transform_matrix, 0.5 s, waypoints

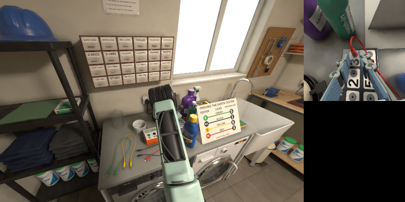R 600 -388 988, 15 -66 -74, -97 -22 0, 24. Base. Camera 6 104 1604, 82 -29 -50, -34 -94 0
matrix: 0.167 -0.975 0.148 0.600 -0.718 -0.223 -0.660 -0.388 0.676 0.004 -0.737 0.988; gripper: 0.024
base: 0.000 0.000 0.000

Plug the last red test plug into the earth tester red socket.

matrix: 0.232 -0.964 0.129 0.574 -0.816 -0.265 -0.513 -0.312 0.529 0.014 -0.849 1.053
